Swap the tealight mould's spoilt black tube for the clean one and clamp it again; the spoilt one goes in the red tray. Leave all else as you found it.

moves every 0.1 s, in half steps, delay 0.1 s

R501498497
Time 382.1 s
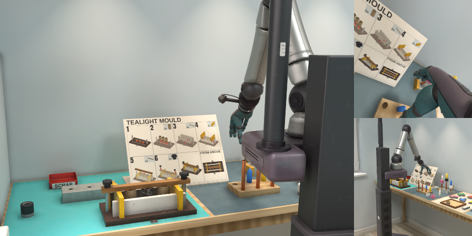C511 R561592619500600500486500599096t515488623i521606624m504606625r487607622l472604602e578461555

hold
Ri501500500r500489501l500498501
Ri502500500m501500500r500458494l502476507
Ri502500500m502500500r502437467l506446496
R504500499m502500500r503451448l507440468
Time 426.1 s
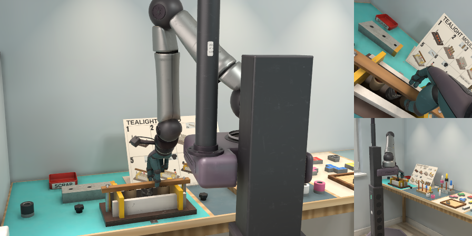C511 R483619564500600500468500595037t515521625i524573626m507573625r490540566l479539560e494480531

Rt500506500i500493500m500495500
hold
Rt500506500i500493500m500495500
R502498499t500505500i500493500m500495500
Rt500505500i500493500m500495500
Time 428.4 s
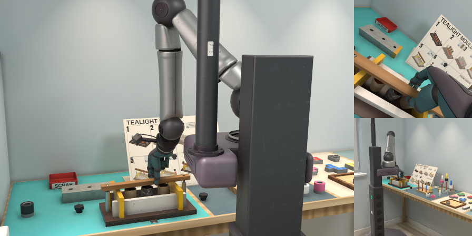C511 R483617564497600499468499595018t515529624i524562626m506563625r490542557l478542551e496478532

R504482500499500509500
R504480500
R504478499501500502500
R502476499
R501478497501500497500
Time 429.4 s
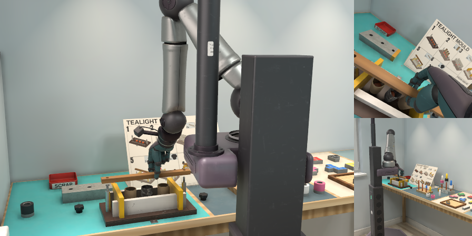C511 R483611564494600499468499595018t515529624i524562626m506563625r490543556l478542551e501473530

R516488537
R526486565
R532490582
R539494601497500499500
R541500613
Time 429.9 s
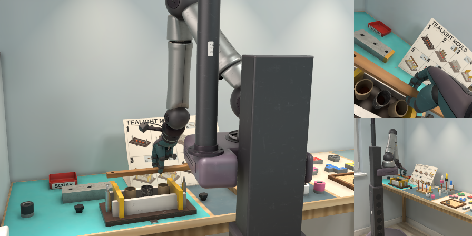C511 R487610574494600499468499595018t515529624i524562626m506563625r490543556l478542551e505472536

R545516618
R544534614
R540562596
R530586576
R521602552
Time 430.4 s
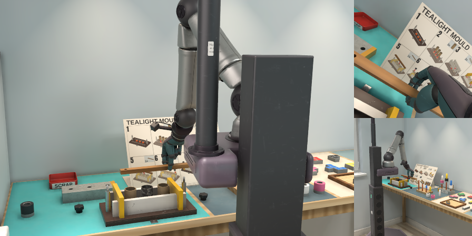C511 R495616597495600498468501595018t515529624i524562626m506563625r490543556l478542551e513477555

R514606531
R509598514
R505584502
R504564499
R502546499t502522493i498487496m499492497
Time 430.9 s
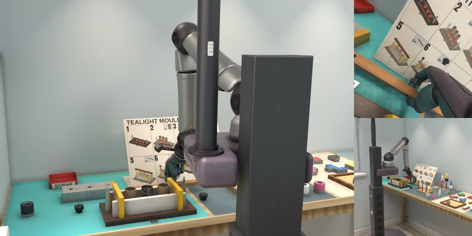C511 R497636603495600498468500595018t515529624i524562626m506563625r490543556l478542551e510496572

R504526499t501507498i500496499m500497499
R502510499t500499500i500501500m500501500
Rt500497500i500503500m500503500
Rt500496500i499506500m500505500
Rt500495500i500509500m500508500r500500503l501498502
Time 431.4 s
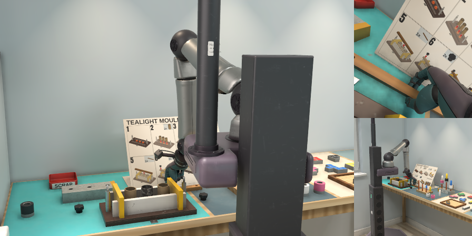C511 R497641603495600498468500595023t515527625i524564626m506565625r490543556l478542551e509502575

Ri500509499m500506500r500499504l500499502
Rt501496500m500505501r500498507l500498505
Ri500502500r500499504l500499504
Ri500498500r500501503
Rt500504499i500499500m500500501r500499503l501499504
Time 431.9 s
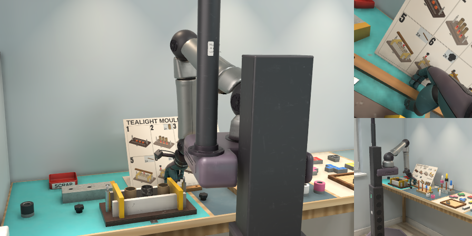C511 R497641603495600498468500595035t515522624i523573625m506571625r490541563l478540556e509502575

Rt501516497i500495499m500495499r500499501l501500501
Rt502525493i499491498m500490497r500500497l500501498
Rt502524492i499489497m500488496r500500497l501500497
Rt499489502i500502501m500502501r500500502l500500502
Rt498486503r500500502l500500502
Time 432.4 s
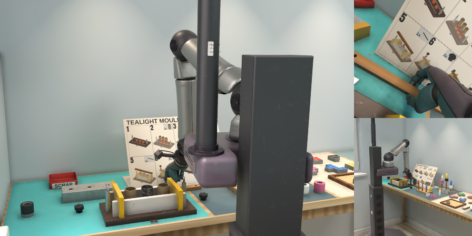C511 R497641603495600498468500595019t516534622i523568624m507568624r490541562l479539556e508502575

Rt498486502i501503501r500500502l500500503
Rt499495501i501501501m500503502r500500502
R501492497t500490500i500508500m500511501
R501470497t501489500i500508500m500514501
R501440497t501493499m500514500
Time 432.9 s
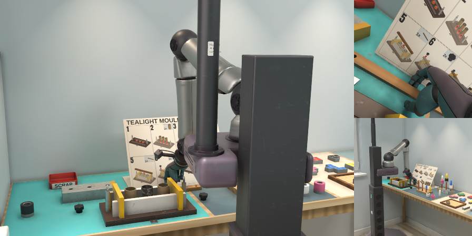C511 R497640603495600498468500595043t514517625i524574626m506575626r490540566l479539560e508502575

R499406492t500499500m500502500
R492384479t500502500m500497500
R480378458
R467386433501500497500
R455412408500500496500t500501500
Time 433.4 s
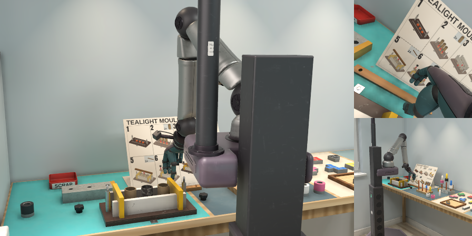C511 R495621599495600498468500595050t515514624i524578626m506580626r490540566l479539560e512485564

R446440388500500496500
R439468375500500496500
R438488373500500496500e431490364
R440500377502500495500e434502367
R448508389502500495500e441510381
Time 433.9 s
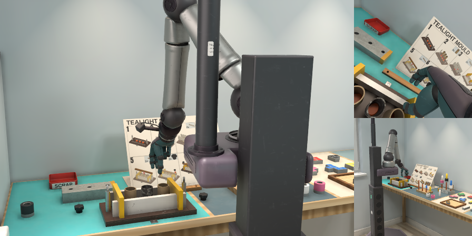C511 R483611576498600499468500595049t515515624i524578626m506579626r490540566l479539560e504473537

R462518414e454518415
R477522443e462522448
R487518471e476518477
hold
hold
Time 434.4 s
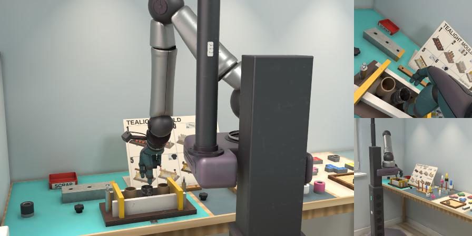C511 R477614561500600500468500595049t515515624i524578626m506579626r490540566l479539560e494476520

R502500499
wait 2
R502514499500498500500
R502536499
R502550499
R502550499t500502500i500497500m500497500
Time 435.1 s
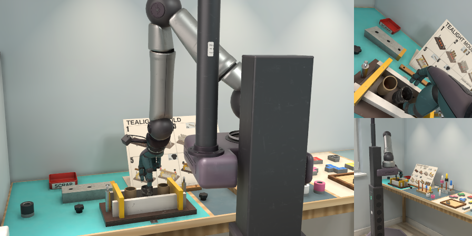C511 R476619561500600500467500595049t515515624i524578626m506579626r490540566l479539560e491481522

R502534499t500505500i500494500m500494500
R502518499
Rt500504500i500494500m500494500
Rt500504500i500494500m500494500
Rt500504500i500494500m500494500
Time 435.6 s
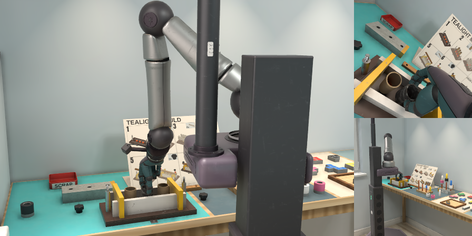C511 R476623561500600500467500594037t515519624i524571626m506572626r490540566l479539560e487485525

Rt500501500i500498500m500499500
Rt500508499i499496499m500497499r500500499l500500499
Rt501515497i499493498m500494497r500500497l500500497
Rt501519496i499491498m500492497l501500497
Ri499492498r500500497
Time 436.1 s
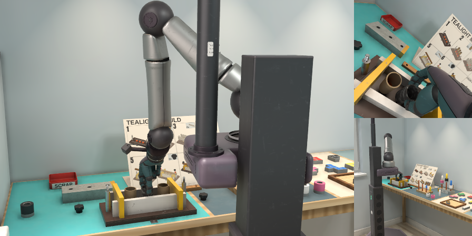C511 R476623561500600500467500594033t515521624i524569626m506569625r490540564l479539558e487485525

R502484499t502519496i498490498m499490497r500500497l501501498
R502464499t502518496l500500498
R502434499500498500500r500500497l500500498
R502408499m500491497l500500498
R484396510500486500500r500501497l500501498
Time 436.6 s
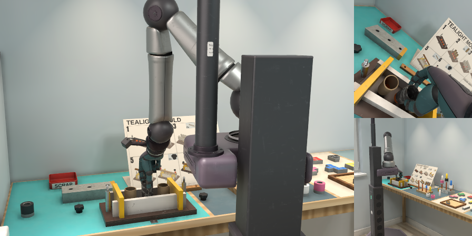C511 R476617561500600500467500594032t515521624i523568626m506569625r490540560l479540554e491480523

R459398528498470501500
R431422551500458500500r500501498l500501498
R408448568500454500500
R397474579500456500500
R389488581500460500500r499501499l500501499
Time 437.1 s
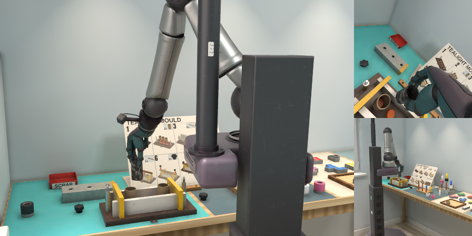C511 R464600569500600500446500584032t515521624i523568626m506569625r490541557l478541552e505468520

R390494583500464500500
R389498581501468502500
R389498581501474502500
R389500579501480502500
R389498579501486502500
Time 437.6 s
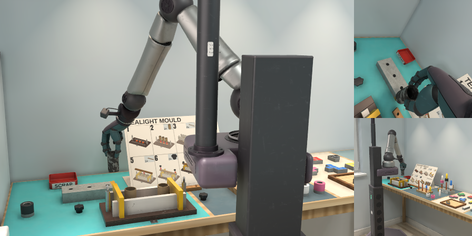C511 R441600586501600500428501569032t515521624i523568626m506569625r490542556l478542551e501474534

R389500579501490502500
R389498579501492502500
R389498581501492502500
R389500579501492502500
R390504579501492502500
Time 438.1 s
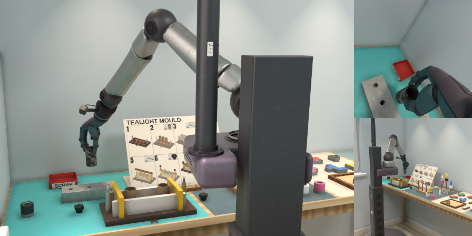C511 R417600603501600500423501564032t515521624i523568626m506569625r490542556l478542551e490488541

R392516576501492502500
R396530577501492502500
R411552565501490502500
R431572551501490502500
R458578530t500519495r500501499
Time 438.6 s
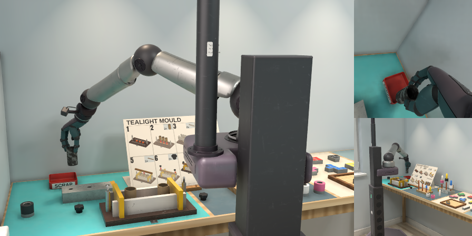C511 R395606618501600499419501558032t515521624i523568626m506569625r490542556l478542551e480514550

R480572514501496502500
R492550503
hold
hold
R504500499501500502500t502518496i499491497
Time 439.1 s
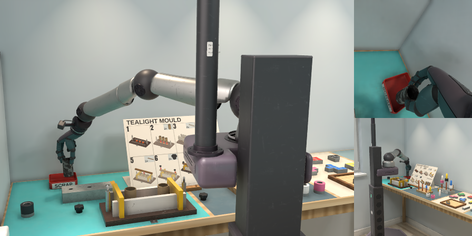C511 R391618621501600499417501556032t514521624i523568626m506569625r490543556l478542551e479534556

hold
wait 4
R503496497
hold
hold
hold
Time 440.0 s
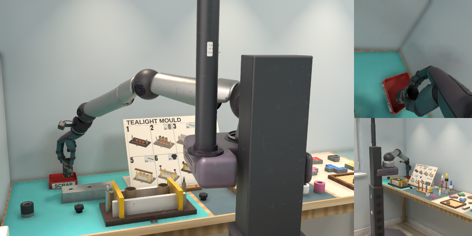C511 R391618621500600500417500556032t514521624i524568625m506569625r490543556l478542551e479533556

R503518497
R505540496
R506552498
R504544499t502514497i499493498m500494498
R504528499t501505499i500498499m500498499
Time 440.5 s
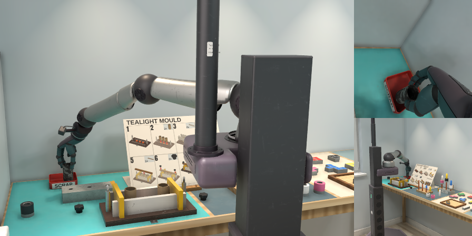C511 R391624621501600500417501556032t514521624i524568625m506569625r490543556l478542551e479538556

Rt500499500i500501500m500501500
Rt500497500i500503500m500503500
Rt500495500i500505500m500505500
Rt500495500i500508500m500507500r500498504l500498504
Rt500499500i500505500m500505500r500499504l500499503
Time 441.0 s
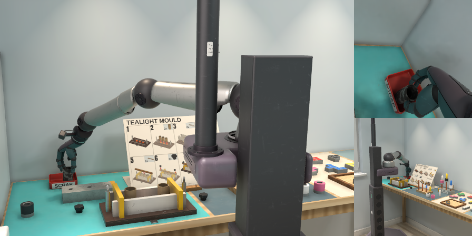C511 R391627621500600500417500556041t515516624i524573625m506573625r490543556l478542551e479541557

Rr500498507l501498506
Rl501500503
Rr500500504l500500503
Rr500500502l500500502
Rr500500502
hold
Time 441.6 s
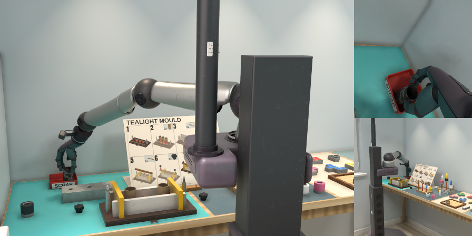C511 R391627621500600500417500556045t515516624i524577625m506577625r490541564l478540558e479541557

Rr500500501l501500501
Rr500500501
R503484497t500497500i500504500m500503500l500499501
R503460497
R503424497501504502500
R506392498503510501500
R512366498502518499500
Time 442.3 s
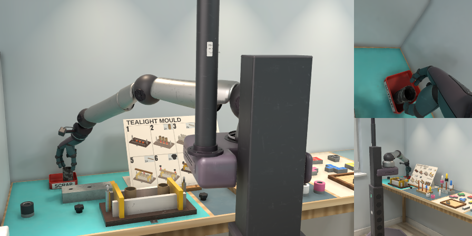C511 R391622621500600500418500557051t514514624i524580625m506580625r490540566l478539560e479536556

R518348498500522500500
R530338500500526500500e501388451
R546338504500530500500e508388446
R570346510500532500500e516390445
R594362517500534500500e529390451
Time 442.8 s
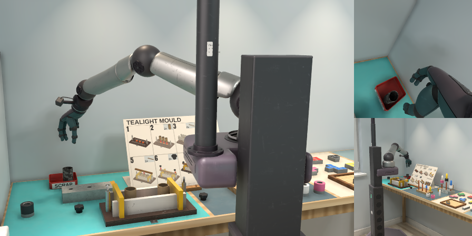C511 R395592621499600500427499569051t514514624i524580625m506580625r490540566l478539560e479512547

R617386523500534500500e537396456
R639412530499534498500
R653442533499532498500
R662466536499530498500
R667486537499528498500
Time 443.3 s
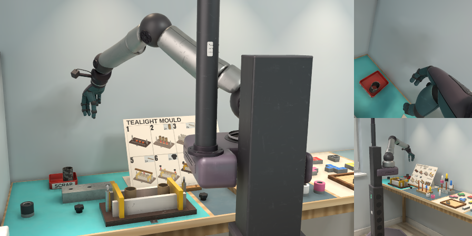C511 R418570627499600500446499584051t514514624i524580625m506580625r490540566l478539560e488490538

R668494538500526500500
R668498538500526500500
R666498541500526500500
R666498541499526498500e543468514
R665498544499526498500e543474518
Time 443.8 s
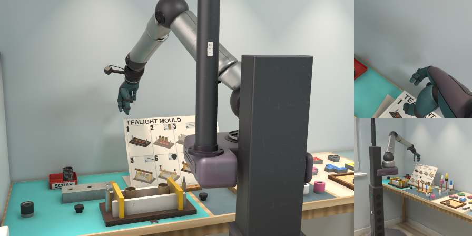C511 R452568636499600500463499593051t514514624i524580625m506580625r490540566l478539560e499478539

R666498545499526498500e542478523
R665498548500526500500
R665498548500526500500
R663498549500526500500
R663498549500526500500
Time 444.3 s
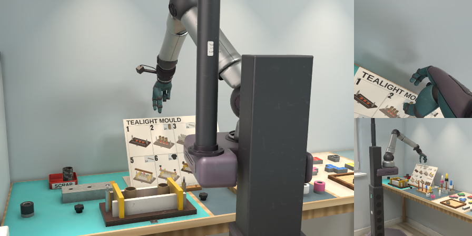C511 R485568646500600500481500598051t514514624i524580625m506580625r490540566l478539560e509473544

R664498551502526499500
R664500552502526499500
R663500555500526500500
R660498558500526500500
R659498561500526500500e541526559
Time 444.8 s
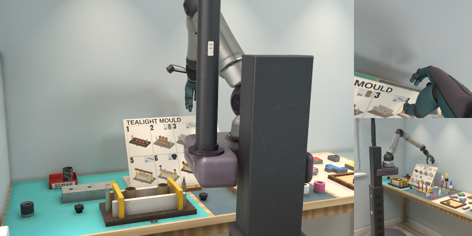C511 R518568658500600500500500600051t514514624i524580625m506580625r490540566l478539560e520472554

R656498566500526500500
R656498570500526500500
R652498576500526500500
R651498581502526499500
R648500584502526499500
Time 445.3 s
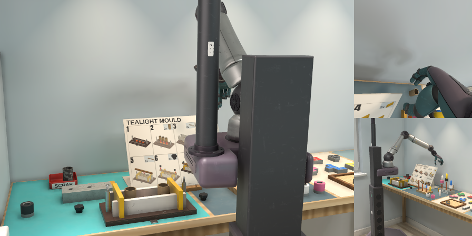C511 R550568673499600500518501598051t514514624i524580625m506580625r490540566l478539560e530479567

R647504587502526499500
R640520585502526499500
R630548582502526499500
R608584567500524500500
R577620548500520500500
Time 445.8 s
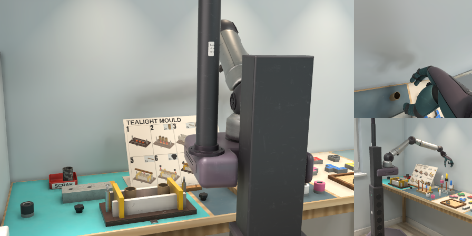C511 R580571691500600500536500593051t514514624i524580625m506580625r490540566l478539560e542496584

R546646528502516499500
R521660511502512499500e506612538
R507656502502510499500e498604530
R500644500502508499500
R499620498502506499500
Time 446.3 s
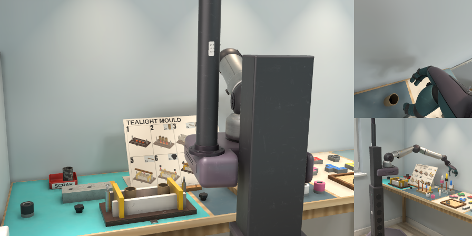C511 R590600698500600499547501588052t514514624i524580625m506580625r490540566l478539560e548519595

R501594497502504499500
R500562496
R499532496500502500500
R499512498
hold
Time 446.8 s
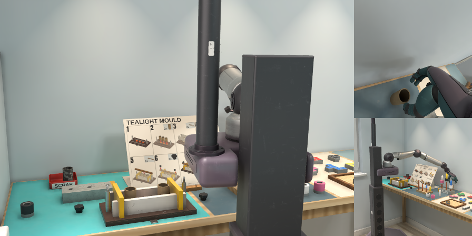C511 R590619698500600500550500587052t514514624i524580625m506580625r490540566l478539560e549531597

hold
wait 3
R499498496
R497498497
hold
hold
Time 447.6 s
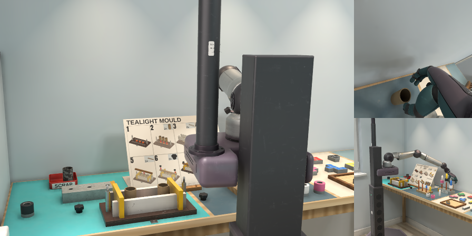C511 R590619698500600500550500587052t514514624i524580625m506580625r490540566l478539560e549532597

hold
R500520496
R500540494
R500552494
R499546496t501506500i500495500m500495500
